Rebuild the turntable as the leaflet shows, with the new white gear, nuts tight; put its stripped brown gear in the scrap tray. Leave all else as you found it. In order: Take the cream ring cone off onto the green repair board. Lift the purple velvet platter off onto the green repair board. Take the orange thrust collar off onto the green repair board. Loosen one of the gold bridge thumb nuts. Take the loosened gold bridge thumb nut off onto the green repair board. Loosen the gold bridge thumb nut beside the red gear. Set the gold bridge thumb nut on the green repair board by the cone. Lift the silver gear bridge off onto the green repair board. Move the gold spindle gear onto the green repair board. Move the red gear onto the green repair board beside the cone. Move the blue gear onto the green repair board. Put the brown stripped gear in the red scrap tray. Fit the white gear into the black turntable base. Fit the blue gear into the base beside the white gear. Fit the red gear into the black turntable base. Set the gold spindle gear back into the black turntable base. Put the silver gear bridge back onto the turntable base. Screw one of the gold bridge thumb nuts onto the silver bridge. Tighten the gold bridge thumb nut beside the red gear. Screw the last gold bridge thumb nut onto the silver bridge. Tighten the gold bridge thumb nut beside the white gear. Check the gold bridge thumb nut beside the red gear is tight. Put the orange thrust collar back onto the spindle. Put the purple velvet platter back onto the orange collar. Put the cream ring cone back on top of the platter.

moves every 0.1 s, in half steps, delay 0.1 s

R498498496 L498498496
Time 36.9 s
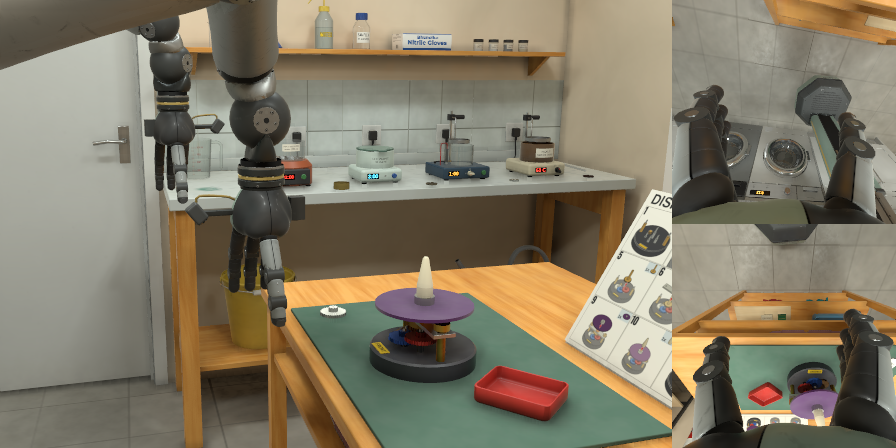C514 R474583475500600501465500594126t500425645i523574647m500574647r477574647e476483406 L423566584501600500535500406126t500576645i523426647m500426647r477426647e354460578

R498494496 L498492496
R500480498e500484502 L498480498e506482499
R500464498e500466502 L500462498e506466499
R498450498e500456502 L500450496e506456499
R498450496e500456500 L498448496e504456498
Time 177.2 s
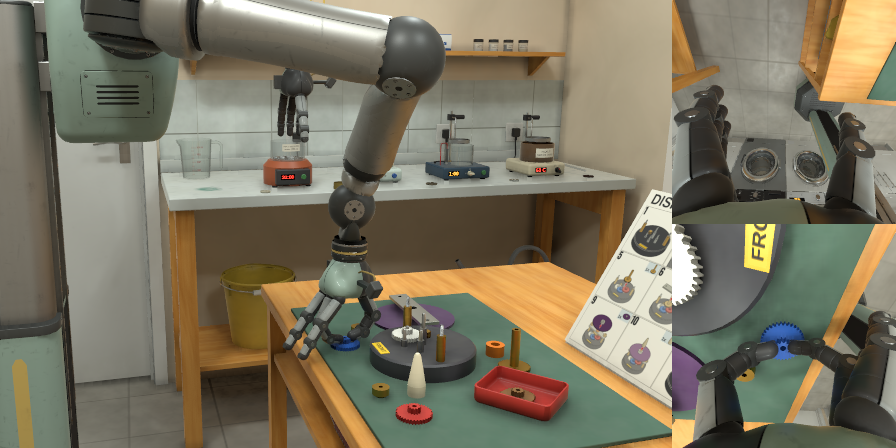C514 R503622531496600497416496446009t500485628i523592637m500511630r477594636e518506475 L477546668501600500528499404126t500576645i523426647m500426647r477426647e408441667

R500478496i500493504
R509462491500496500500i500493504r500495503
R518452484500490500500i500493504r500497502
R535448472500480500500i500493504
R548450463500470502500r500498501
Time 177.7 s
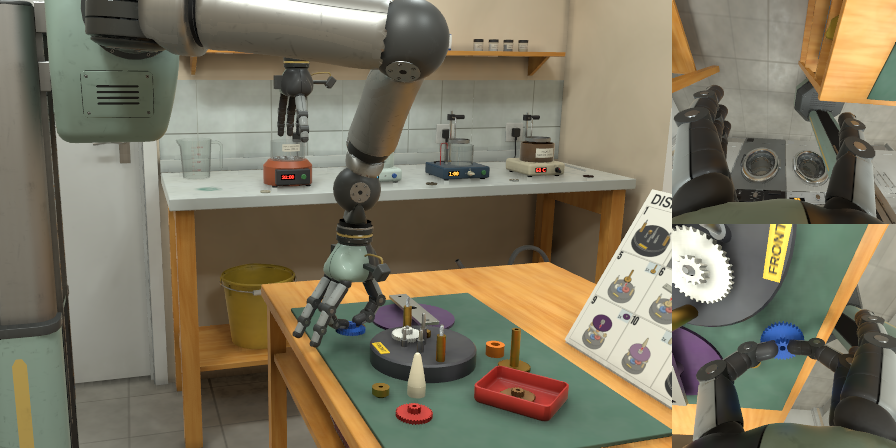C514 R506614529496600497419496442009t500485628i523582643m500511630r477587641e519501472 L476547668501600500528499404126t500576645i523426647m500426647r477426647e408441667

R558456456500466502500r500499500
R561464453500466500500
R556474458500468500500r500498501
R546482465500474500500r500496502
R535490474500480500500
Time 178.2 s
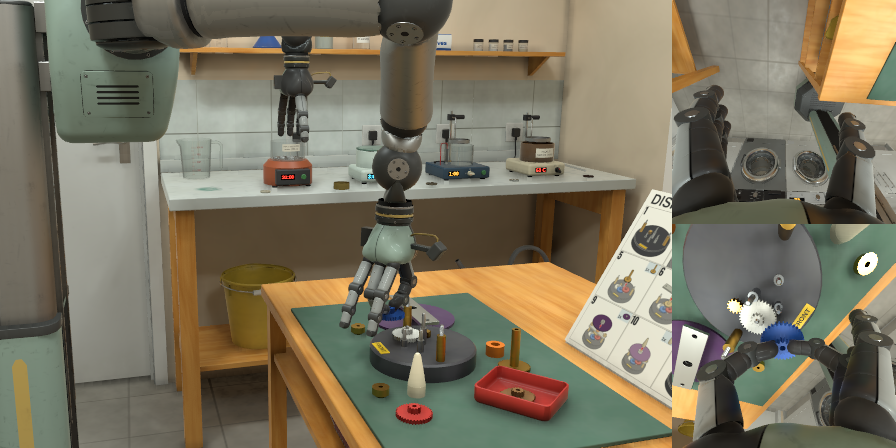C514 R522604518497600496440495420009t500485628i523578645m500511630r477584642e517490461 L477546668501600500528499404126t500576645i523426647m500426647r477426647e408441667

R526498479500486500500e496508484
R513508489500492500500r500498501e499518490
R501514494
hold
hold
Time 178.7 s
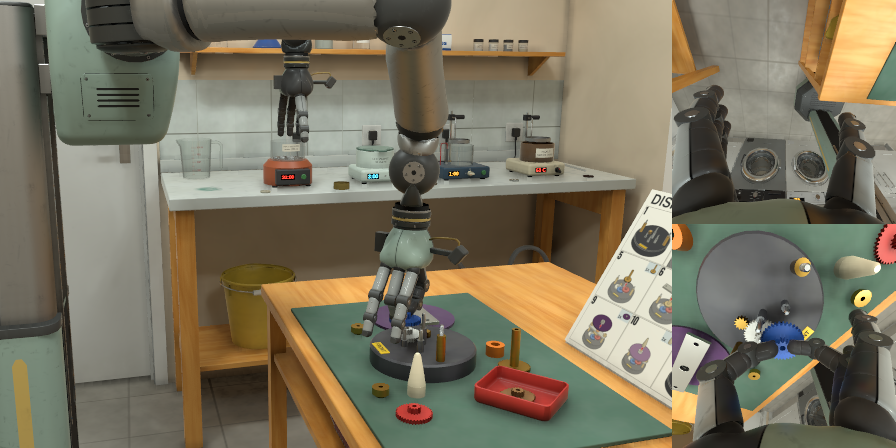C514 R526605514497600496448495415009t500485628i523578645m500511630r477581644e516491457 L477546668501600500528499404126t500576645i523426647m500426647r477426647e407442666

R498500500
hold
hold
hold
R498504496
R498510496
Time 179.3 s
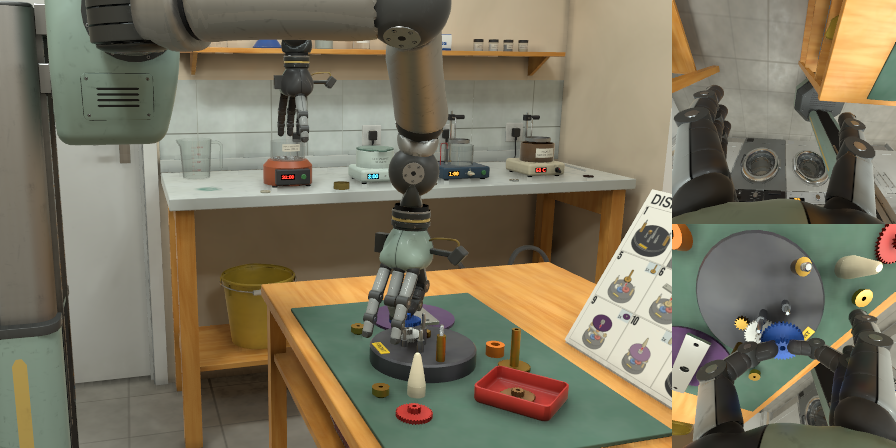C514 R527605514497600496448495415009t500485628i523578645m500511630r477580644e516491458 L477546668501600500528499404126t500576645i523426647m500426647r477426647e407442666

R496512498
R496510500
R500508498
R502504496
R500506498
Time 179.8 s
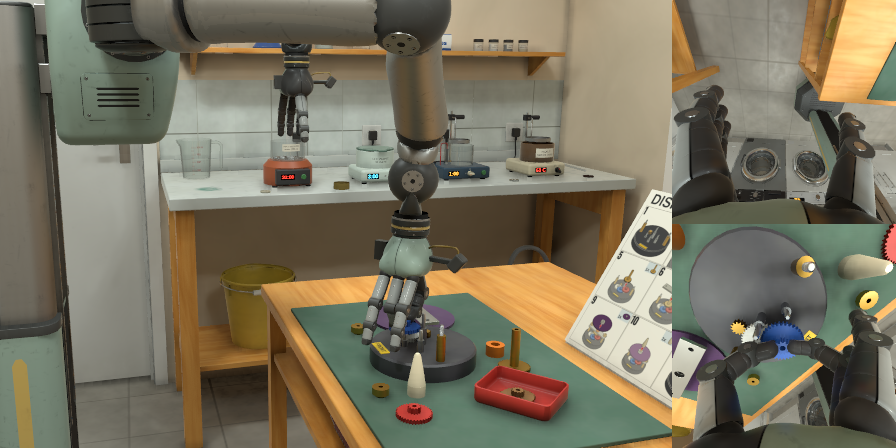C514 R526608514497600496448495415009t500485628i523578645m500511630r477580644e517493458 L477546668501600500528499404126t500576645i523426647m500426647r477426647e407442666

R498508498
hold
R498500498
hold
hold
R498506498
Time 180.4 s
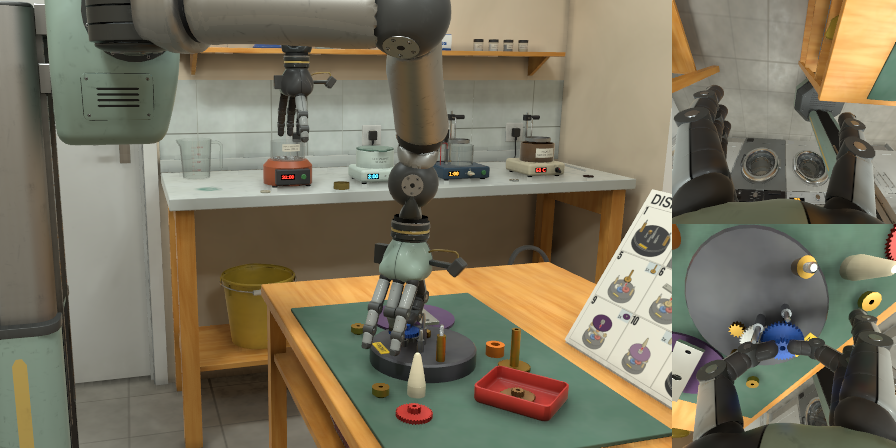C514 R526610514497600496448495415009t500485628i523578645m500511630r477580644e517494458 L477546668501600500528499404126t500576645i523426647m500426647r477426647e407442666

R498512498
R498514498
R498512500t500510494m500485492r500499500
R498504500t500503498m500495498
R498498498t500499500m500499500r500501500
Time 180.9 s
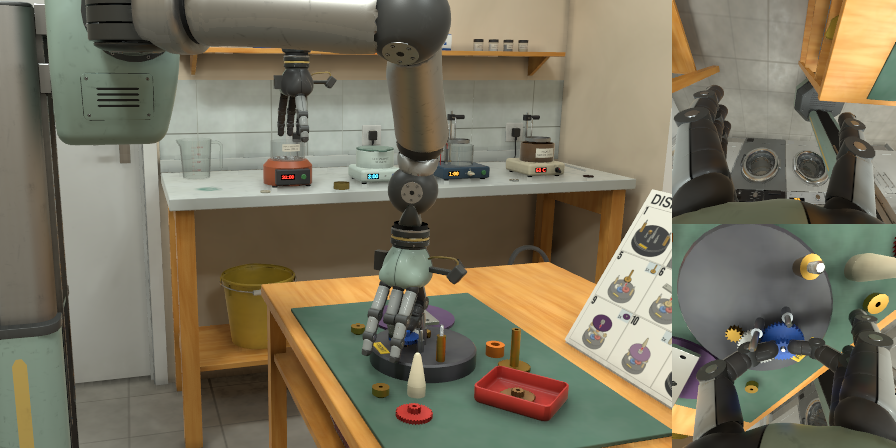C514 R526613514497600496448495415009t500485628i523578645m500511630r477580645e517496459 L477546668501600500528499404126t500576645i523426647m500426647r477426647e407442666

Rm500501500r500501500
Rt500499500
Rt500499500m500501499
Rt500496500m500502499
Rt500492501i500508496m500508499r500507496
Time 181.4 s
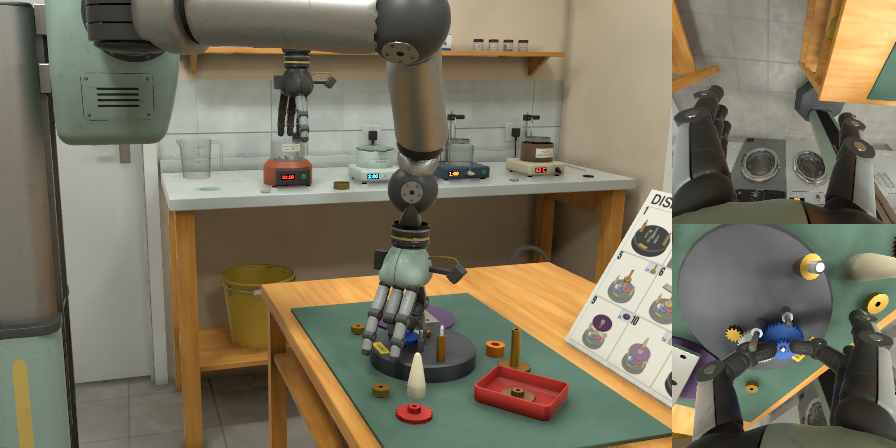C514 R526612514497600496448495415013t500483628i523578645m500514630r477581644e517496459 L477547668501600500528499404126t500576645i523426647m500426647r477426647e407442666

Ri500514492m500508500r500512493
Rt500496501i500517489r500516489
Ri500515489m500502501r500514490
R498488498i500511491r500510492
R498468498i500507494r500507495
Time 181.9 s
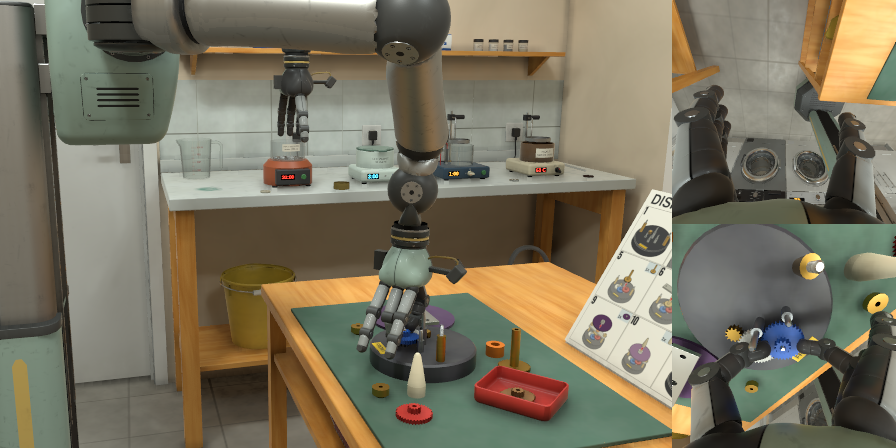C514 R526612514497600496448495415027t500477629i523597634m500521631r477597634e517496459 L477546668501600500528499404126t500576645i523426647m500426647r477426647e407442666

R499452492502502498500t500501500i500504497
R500442484500508498500
R498448464500516500500i500501499r500501499
R498458440500526502500
R497476418500538502500
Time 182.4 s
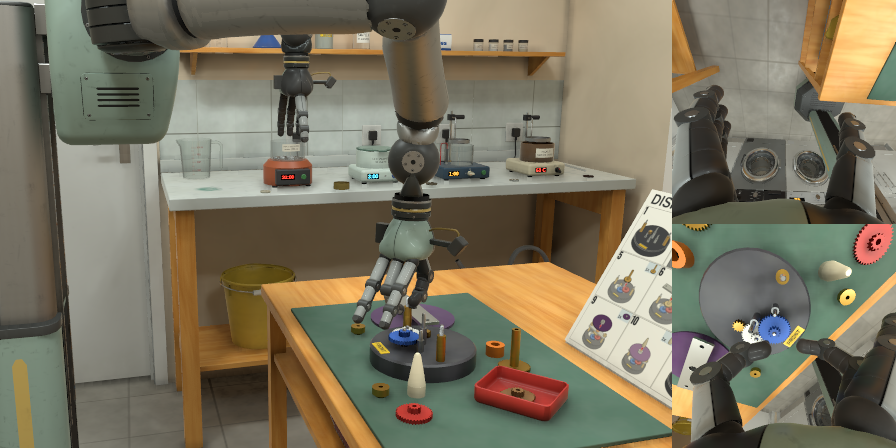C514 R526600509498600497441496420026t500477629i523602630m500521631r477601631e514489452 L476547668501600500528499404126t500576645i523426647m500426647r477426647e407442666

R497492402500546500500e459492420
R496508392500550500500
R495522394500550500500
R495532402498546500500e448534429 Le506500499
R497536416498540500500
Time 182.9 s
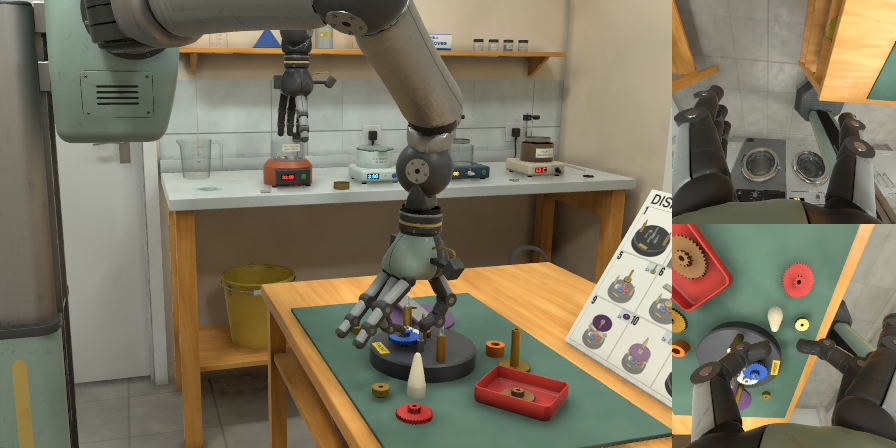C514 R526601482496600499412496453026t500477629i523602629m500521631r477601630e502489429 L477546668501600500528499404126t500576645i523426647m500426647r477426647e408441667

R497540434500532500500
R499540456500520500500
R498534478500510500500
R497522494500504498500
R498512498
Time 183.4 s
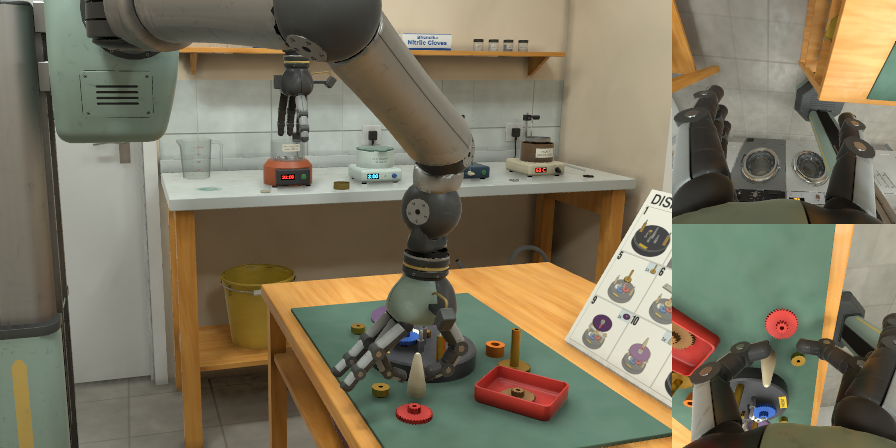C514 R526611469495600500404495472026t500477629i523602629m500521631r477601630e495495421 L477546668501600500528500404126t500576645i523426647m500426647r477426647e408441667

R498504500
hold
hold
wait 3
R498498502
hold
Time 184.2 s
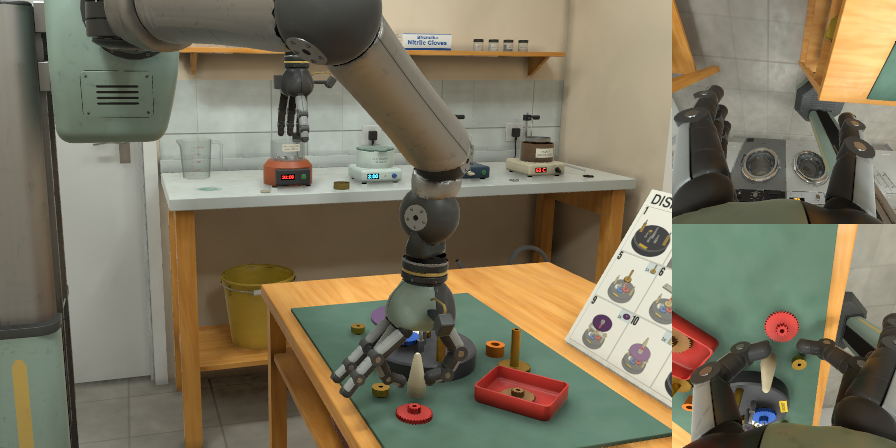C514 R526612469496600499404496472026t500477629i523602629m500521631r477601630e495496421 L477546668501600500528500404126t500576645i523426647m500426647r477426647e408441667

hold
R498500500
R498512500
R498526500498500500500
R498534500
R498538500500500500500
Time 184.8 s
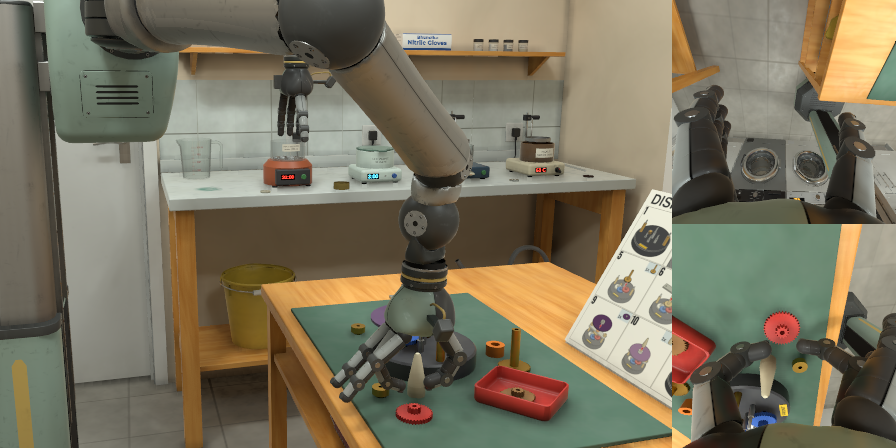C514 R526615470496600499404495472026t500477629i523602629m500521631r477601630e496497422 L477546668501600500528500404126t500576645i523426647m500426647r477426647e408441667

R498532498
R498520498t500501500m500498500
R498508500500502500500t500505500m500495500
R496502500m500495500
R496502500500502500500m500495500
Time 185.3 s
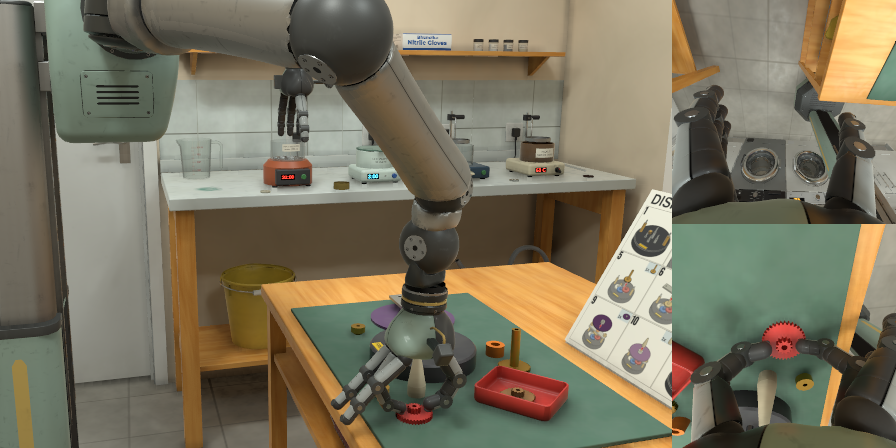C514 R526622470495600499404495473023t500479628i523602629m500519631r477601630e498501425 L477546668501600500528500404126t500576645i523426647m500426647r477426647e408441667

Rt500503501m500495500
Rm500495500
Rt500502501m500500499
Rt500503500m500500499
Rt500503500
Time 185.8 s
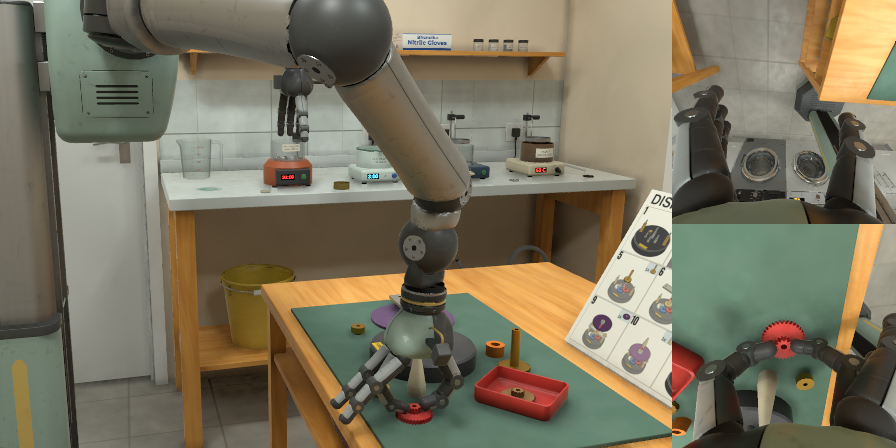C514 R526622470496600499404496474013t500484628i523602629m500515631r477601630e498501425 L477546668501600500528500404126t500576645i523426647m500426647r477426647e408441667

Rt500499500m500498499
Rt500503498i500498502m500490495r500499500
Rt500507496i500496503m500483490r500497503
Rt500511494i500494505m500479487r500494505
Rt500510495i500494505m500483490r500494505
Ri500494505m500482489r500493505
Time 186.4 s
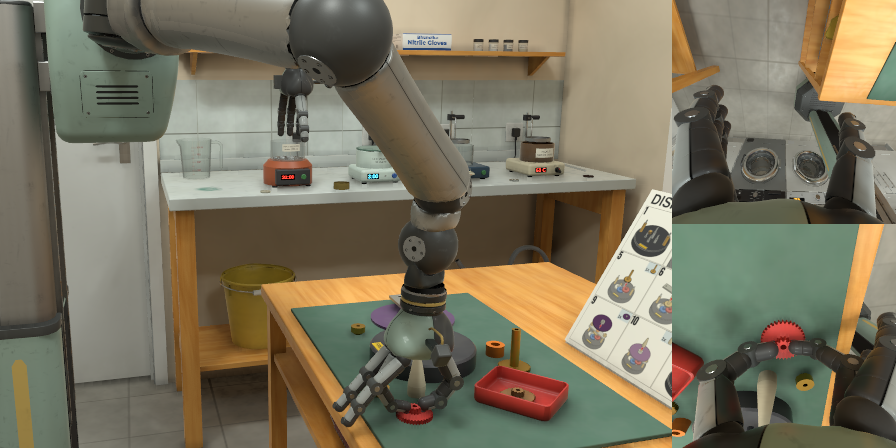C514 R526622470496600499404495474010t500485627i523598633m500512630r477597634e498501425 L477546668501600500528500404126t500576645i523426647m500426647r477426647e408441667

R498498498t500511494i500493505m500481488
R498490498t500513493i500493504m500480487r500496503
R498478500t500511494i500493504m500482489
R500454504t500508496i500493504m500487493r500500499
R501436510t500505498i500494504m500490495
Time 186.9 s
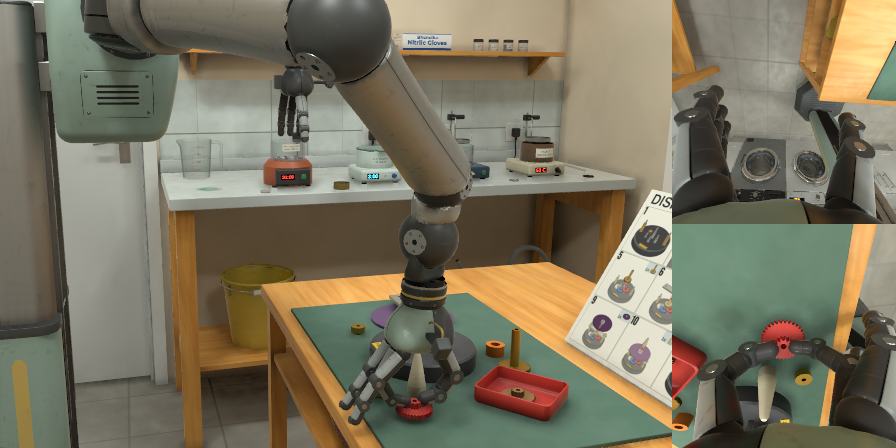C514 R526619470495600499404495474009t500485628i523588639m500512630r477588640e497500424 L477546668501600500528500404126t500576645i523426647m500426647r477426647e408441667

R503424530t500506497i500494503m500489494r500499500e506466503
R507420549t500508496i500494503m500487493r500495503
R509432567t500509495i500494503m500485491r500493504
R511448581t500510495m500483490r500494503
R514466591t500509495m500484491
